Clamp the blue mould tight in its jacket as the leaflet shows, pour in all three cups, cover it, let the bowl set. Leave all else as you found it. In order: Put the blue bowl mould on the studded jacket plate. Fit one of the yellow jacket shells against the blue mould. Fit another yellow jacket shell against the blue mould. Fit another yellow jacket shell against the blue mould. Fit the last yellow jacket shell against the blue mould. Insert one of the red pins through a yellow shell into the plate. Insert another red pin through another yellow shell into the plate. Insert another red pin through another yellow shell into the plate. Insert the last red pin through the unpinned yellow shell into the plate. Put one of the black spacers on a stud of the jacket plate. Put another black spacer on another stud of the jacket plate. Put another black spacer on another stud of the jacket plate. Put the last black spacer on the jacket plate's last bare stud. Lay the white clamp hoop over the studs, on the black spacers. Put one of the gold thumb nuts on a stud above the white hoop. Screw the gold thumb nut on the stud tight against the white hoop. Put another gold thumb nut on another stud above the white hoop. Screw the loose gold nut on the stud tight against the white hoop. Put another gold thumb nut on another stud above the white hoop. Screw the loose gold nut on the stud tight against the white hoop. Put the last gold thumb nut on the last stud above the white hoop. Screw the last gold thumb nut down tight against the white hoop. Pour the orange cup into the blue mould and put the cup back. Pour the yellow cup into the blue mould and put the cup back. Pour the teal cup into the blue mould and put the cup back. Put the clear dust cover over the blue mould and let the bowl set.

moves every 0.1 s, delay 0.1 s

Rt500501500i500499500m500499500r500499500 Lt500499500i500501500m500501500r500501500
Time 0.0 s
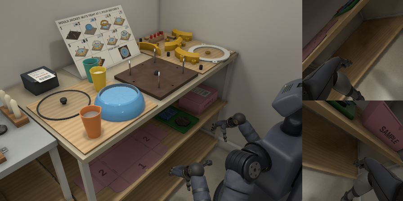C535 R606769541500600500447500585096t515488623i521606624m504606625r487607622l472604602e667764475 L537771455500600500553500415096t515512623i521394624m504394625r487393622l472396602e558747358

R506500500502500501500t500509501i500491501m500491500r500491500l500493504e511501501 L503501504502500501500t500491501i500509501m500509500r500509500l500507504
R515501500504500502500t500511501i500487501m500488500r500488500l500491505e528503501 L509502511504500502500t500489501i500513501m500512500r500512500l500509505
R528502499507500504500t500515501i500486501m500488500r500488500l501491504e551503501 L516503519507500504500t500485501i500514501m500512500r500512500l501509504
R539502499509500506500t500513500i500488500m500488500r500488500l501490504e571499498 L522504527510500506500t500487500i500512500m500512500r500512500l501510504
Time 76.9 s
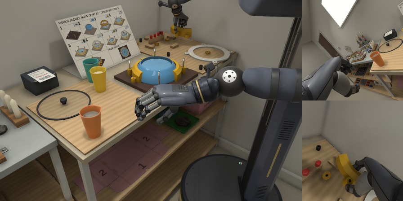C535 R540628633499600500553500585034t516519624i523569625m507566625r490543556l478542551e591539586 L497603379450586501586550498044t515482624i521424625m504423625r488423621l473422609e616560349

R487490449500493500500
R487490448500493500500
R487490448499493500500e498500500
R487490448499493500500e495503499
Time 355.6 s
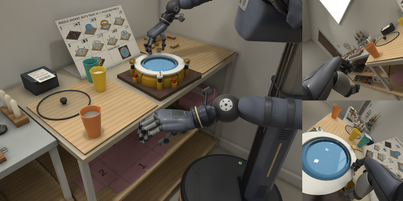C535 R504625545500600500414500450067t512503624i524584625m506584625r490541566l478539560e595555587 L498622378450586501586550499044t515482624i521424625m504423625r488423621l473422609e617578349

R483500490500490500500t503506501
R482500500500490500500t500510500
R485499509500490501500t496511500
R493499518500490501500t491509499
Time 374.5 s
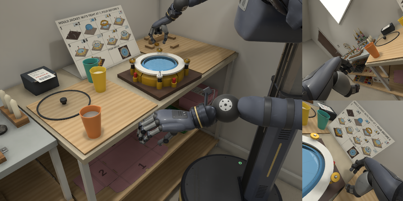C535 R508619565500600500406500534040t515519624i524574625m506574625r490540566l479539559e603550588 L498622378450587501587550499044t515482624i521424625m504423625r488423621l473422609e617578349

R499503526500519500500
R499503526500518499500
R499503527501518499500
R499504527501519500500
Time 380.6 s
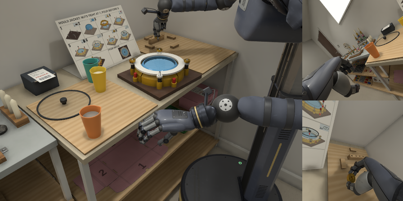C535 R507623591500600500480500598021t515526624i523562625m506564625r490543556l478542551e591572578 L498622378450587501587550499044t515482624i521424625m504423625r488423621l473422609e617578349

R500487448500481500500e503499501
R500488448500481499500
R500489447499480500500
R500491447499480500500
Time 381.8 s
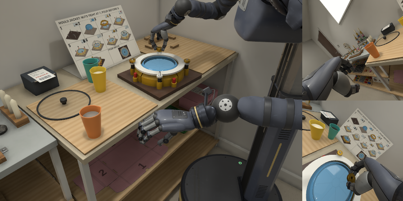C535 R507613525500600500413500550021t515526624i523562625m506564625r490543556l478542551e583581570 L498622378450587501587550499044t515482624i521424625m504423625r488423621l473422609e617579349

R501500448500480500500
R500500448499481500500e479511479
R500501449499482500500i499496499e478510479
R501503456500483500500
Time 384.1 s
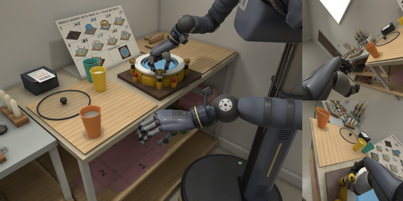C535 R506623485500600500400500502022t515526624i524562625m507564625r490543556l478542551e572592553 L498622378450587501587550499044t515482624i521424625m504423625r488423621l473422609e617579349

R500502501t502514497i499493498m499492497
R500504501t502518495i499491497m499490496
R500505500t502519495
R500505500t501515497i499493498m500492497
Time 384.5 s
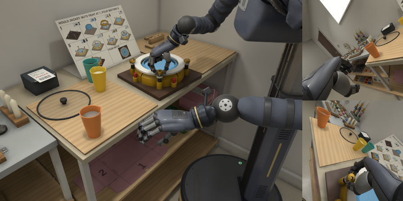C535 R506624485500600500400500502021t516526624i524561625m506563625r490543556l478542551e572592553 L498622377450587501587550499044t515482624i521424625m504423625r488423621l473422609e617579349

Rt500505499i499498499m500497499
Rt500499500i500501500m500501500
Rt500498500i500503500m500503500
Rt500497500i500504500m500504500
Rt500496500i500504500m500504500
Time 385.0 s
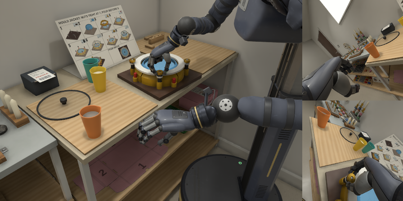C535 R506625485500600500400500502024t516524624i524563625m506565625r490543556l478542551e572593553 L498622377450587501587550499044t515482624i521424625m504423625r488423621l473422609e617579349

Rt500489500i500514500m500512500r500498503l501498502
Rt500485500i500519500m500517500r500499503l500499503
R500500500t500489500r500498506l501498506
Rr500499504l500499504
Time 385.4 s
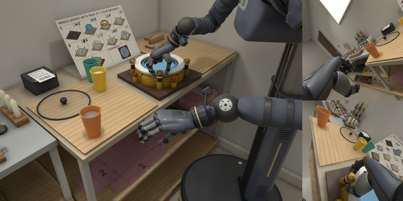C535 R506625485500600500400500502047t516515625i524576625m506577625r490542558l478540553e572593553 L498622378450587501586550499044t515482624i521424625m504423625r488423621l473422609e617579349

Rr500500502
Rr500500502l500500502
hold
Rr500500502
Rr500500502l501500501
Rl501500501
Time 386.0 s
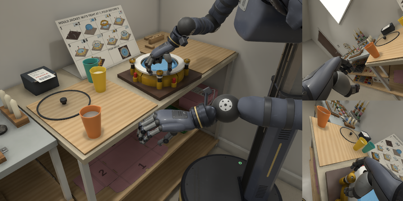C535 R506625485500600500400500502060t515509624i524584625m506584625r490541564l479539559e572593553 L498622378450587501587550499044t515482624i521424625m504423625r488423621l473422609e617579349

hold
Rr500499501l500500501
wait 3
R497500501
R493500501
R492499501
R493499500
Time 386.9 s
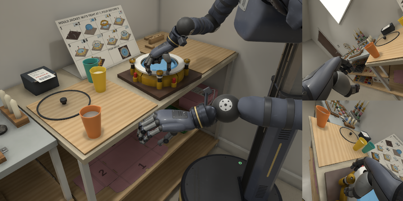C535 R505625486500600500400500502060t515509624i524584625m506584625r490540566l479539560e572593553 L498622378450586501586550499044t515482624i521424625m504423625r488423621l473422609e617579349

R494500500
R494500499500499500500
R492500492500496500500
R489499485500493500500t500501500
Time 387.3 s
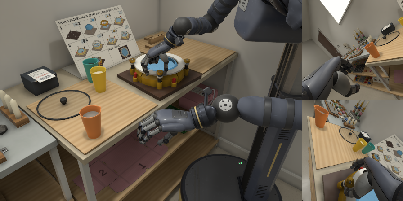C535 R502625486500600500400500502061t515508624i524584625m506584625r490540566l479539560e570592552 L498622378450587501586550499044t515482624i521424625m504423625r488423621l473422609e617579349

R483499487500491500500t500504500e483495495
R479499495500491500500t500507500e483492501
R480500505500492500500t498509500e489490508
R486500514500491500500t495510500
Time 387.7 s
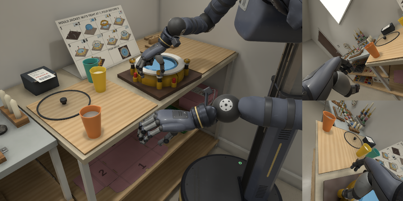C535 R497625481501600500400501491067t518503624i524584625m506584625r490540566l479539560e564591550 L498622377450586501586550499044t515482624i521424625m504423625r488423621l473422609e617579349

R498500519500491501500t492506500
R509501518500491501500t492501500
R518501511500491500500t493497500
R523501501500490499500t496494500
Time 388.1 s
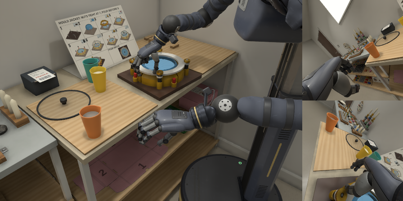C535 R494625486500600500403500477052t515517624i524584625m506584625r490540566l479539560e565586557 L497622378450587501587550499044t515482624i521424625m504423625r488423621l473422609e617578349

R521501490500490500500t499493500
R514500483500491500500t502494500
R503500478500491500500t506496500
R493499478500491500500t507499500
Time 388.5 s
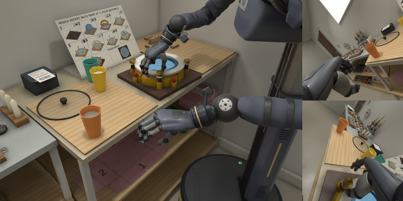C535 R501625485500600500406500465059t508510624i524584625m506584625r490540566l479539560e568585560 L498622378450586501586550499044t515482624i521424625m504423625r488423621l473422609e617578349

R485499484499492500500t508504501
R479499493500492500500t505508500
R480500504500491500500t500510500
R486500514500491501500t496510500
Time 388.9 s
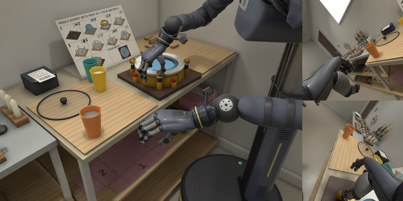C535 R498625477501600500412501452067t521503624i524584625m506584625r490540566l479539560e561585557 L498622377450586501586550499044t515482624i521424625m504423625r488423621l473422609e617578349

R497500520500491501500t492506500
R508501520500491500500t490499500
R517502514500491500500t491493501
R523502505500491500500t495488501
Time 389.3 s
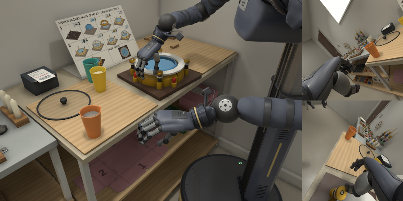C535 R495625482500600500420500441048t516521623i524584625m506584625r490540566l479539560e561580563 L497622377450587501587550499044t515482624i521424625m504423625r488423621l473422609e617578349

R522501493500491500500t500488501
R517500483500491499500t504490500
R506500477500491499500t507495500
R496500478500492500500t508500500
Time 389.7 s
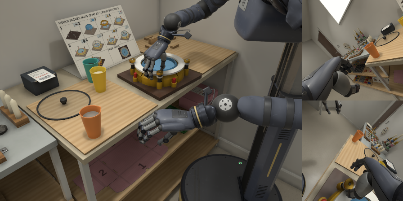C535 R504625481500600500428500430064t508505624i524584625m506584625r490540566l479539560e564579565 L498622378450586501586550499044t515482624i521424625m504423625r488423621l473422609e617578349

R495500486500495500500t506505501
R496499495t502508500
Rt500509500
Rt498508500
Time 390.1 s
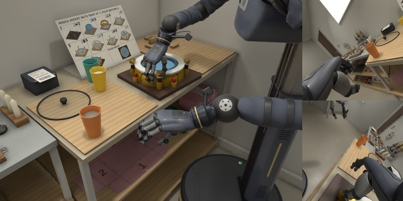C535 R503625475501600501434501425066t518504624i524584625m506584625r490540566l479539560e560580561 L498622377450587501587550499044t515482624i521424625m504423625r488423621l473422609e617578349

R498500501500499500500
R491500499500496500500t496503500
R484501498500493500500
R484501505500491500500t493502500
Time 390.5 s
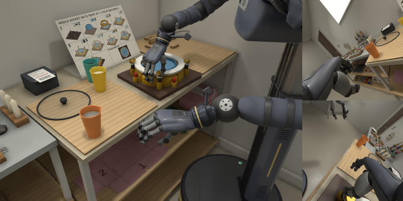C535 R502625474501600500436501423059t520511624i524584625m506584625r490540566l479539560e558580561 L498622378450586501586550499044t515482624i521424625m504423625r488423621l473422609e617578349

R489501514500491500500t492499500e494486510
R499501520500491500500t492497500
R510501520500491500500t495494500
R519501513500490500500t498492500
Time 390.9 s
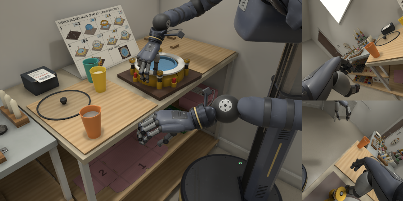C535 R497625478500600501446501416053t513516624i524584625m506584625r490540566l479539560e555575564 L497622377450587501587550499044t515482624i521424625m504423625r488423621l473422609e617578349

R523500503500490500500t501493500
R520500492500491500500t503496500
R514500484500492500500t504498501
R506500479500491500500t505502501
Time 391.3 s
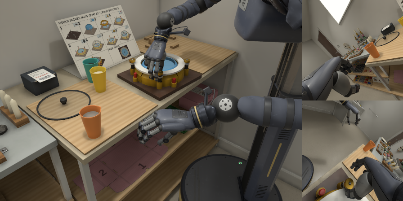C535 R505625480500600501459501409064t510505624i524584625m506584625r490540566l479539560e559573568 L498622378450586501586550499044t515482624i521424625m504423625r488423621l473422609e617578349

R496499479500491500500t504505501
R488499485500491500500t502509501
R482499493500491500500t498512500
R482500505500491500500t493510500
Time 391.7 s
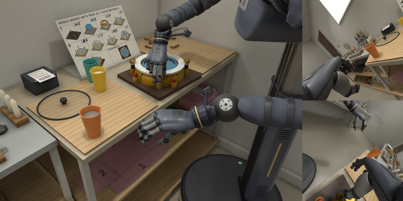C535 R506625473500600501471501404067t522503625i524584625m506584625r490540566l479539560e553574563 L498622378450586501586550499044t515482624i521424625m504423625r488423621l473422609e617578349

R485500515500491501500t489506499
R496501522500491501500t489499499
R507501523500491500500t491493500
R516502517500491499500t496488500
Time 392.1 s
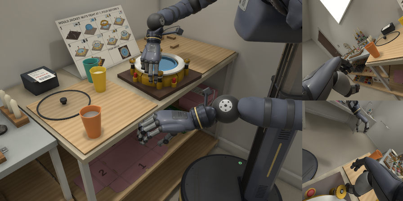C535 R501625476500600501484500401048t514522623i524584625m506584625r490540566l479539560e550571563 L497622377450587501587550499044t515482624i521424625m504423625r488423621l473422609e617578349

R522501507500491499500t501487501
R522500495500491500500t506490501
R518500485500491500500t509496501
R509500479500491499500t510501501
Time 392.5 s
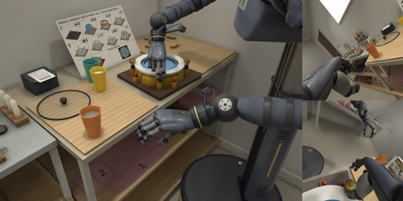C535 R508625480499600500498500400065t506504623i524584625m506584625r490540566l479539560e553570567 L497622378450587501587550499044t515482624i521424625m504423625r488423621l473422609e617578349

R499500479500491499500t508507501
R489500485500491500500t502510500
R483499493500491501500t497512500
R481499505499491501500t492509500
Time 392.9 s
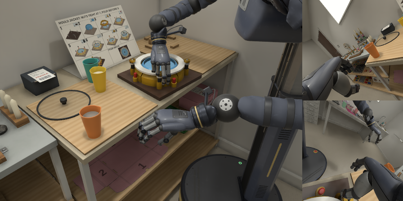C535 R510625473501600501511501401066t526503624i524584625m506584625r490540566l479539560e548572561 L498622378450586501586550499044t515482624i521424625m504423625r488423621l473422609e617578349

R484500516500491500500t490502500
R494502523500491500500t488495500
R504502525500491500500t489487501
R515502520501491500500t495482502
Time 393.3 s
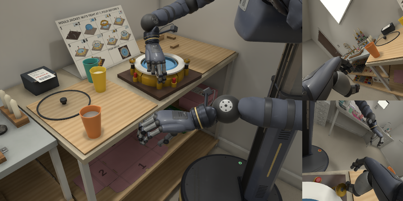C535 R505625476500600500524500403044t515525622i524584625m506584625r490540566l479539560e545570560 L498622377450587501587550499044t515482624i521424625m504423625r488423621l473422609e617578349

R523502511501491500500t502480502e506495510
R525502499500491499500t509487501
R522500488500491499500t512497501
R513499477500491500500t509503501
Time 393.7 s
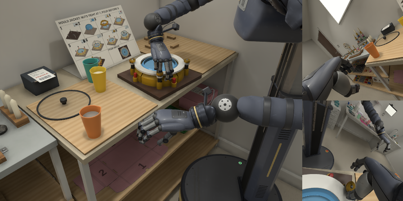C535 R512625481500600500537500407069t508500624i524584625m506584625r490540566l479539560e548569563 L497622378450587501587550499044t515482624i521424625m504423625r488423621l473422609e617579349

R501500474500491500500t503500500i500495500m500496500
R486500481500491500500t499505501i499497500m500498500
R474500492500491500500t494515501i499493500m500494500r500500498l500500498
R471500509500491500500t494523499i499489499m500489498r500500497l501500497
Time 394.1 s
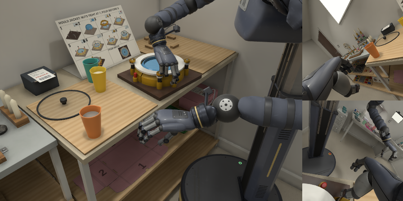C535 R515625471500600500549500413063t523503625i524581625m506582625r490540566l479539560e542571556 L498622378450586501586550499044t515482624i521424625m504423625r488423621l473422609e617579349

R477500524500491500500t497522497i499488499m500488498r500500497
R491501535500491500500t500522495i499487498m500487497r500500497l501501497
R502502537500492501500t498494500i501505501m500504502r500500502l500500502
R505501525501495500500t501484502r500501503l500500502
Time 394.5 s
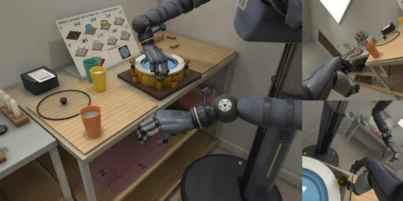C535 R505625479500600500560500420022t514531622i523568624m506569623r490540562l479540556e539568555 L497622377450587501587550499044t515482624i521424625m504423625r488423621l473422609e617579349

Rt506479504
R501500503500500500500t504492501r500500502l500500502
Rt501499500
Rt501502500
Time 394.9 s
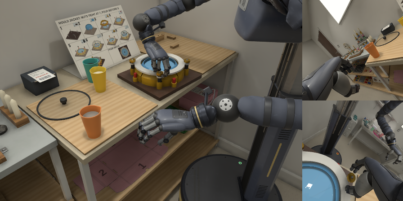C535 R507626486500600500564500423047t515515624i524576626m506576625r490541565l479540559e541567558 L498622378450586501586550499044t515482624i521424625m504423625r488423621l473422609e617579349

R500500499t500502500
hold
hold
R500500499t500503500i500498500m500498500
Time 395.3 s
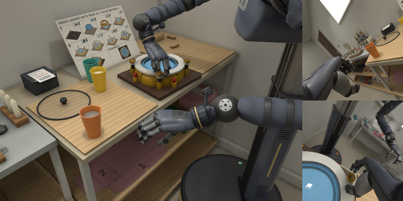C535 R507626486500600500564500423045t515517624i524576626m506576625r490540566l479539560e541567558 L498622377450587501587550499044t515482624i521424625m504423625r488423621l473422609e617579349

Rt500511498i499494499m500494498r500500498l500500498
Rt499505500i500495500m500495500r499500500l500499500
Rt499503500i500495500m500496500
Rt500501501i500496500m500497501r500500501l500500501
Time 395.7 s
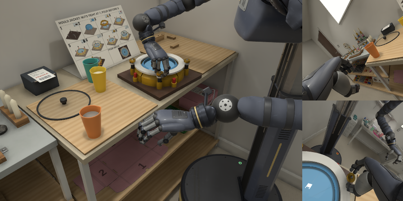C535 R507626486500600500564500423033t515524623i523572625m506571624r490540565l479539559e541568558 L498622378450587501587550499044t515482624i521424625m504423625r488423621l473422609e617579349

R500500500t500503500i500495500m500495500
Rt500503500i500495500m500495500
Rt500504500i500496500m500495500
Rt500501500i500495500m500495500
